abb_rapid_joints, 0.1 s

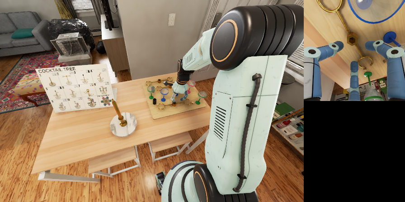R joints 13 24 109 2 42 46, 450 -105 977, 0 0 -100, 49 -87 0, 49, tips 0 -33 147, 28 16 147, -28 16 147. Torso joints 304. Base. Head -16 52. Camera 43 190 1550, 59 -17 -79, -27 -96 0
MoveAbsJ [13.0,23.7,108.7,1.9,41.7,46.1], vmax, fine, tool0;
g_MoveTo 49.0;
Set_thumb [0.0,-32.5,146.8];
Set_index [28.1,16.1,146.8];
Set_middle [-28.1,16.2,146.8];
Set_torso [304.0];
Set_base [0.0,0.0,0.0];
Set_head [-15.9,52.0];

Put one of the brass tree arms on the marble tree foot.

MoveAbsJ [12.7,23.8,108.8,1.7,41.1,50.1], vmax, fine, tool0;
g_MoveTo 48.8;
Set_thumb [0.0,-32.8,146.9];
Set_index [28.4,15.8,147.0];
Set_middle [-28.4,15.8,147.0];
Set_base [0.0,-0.1,0.0];
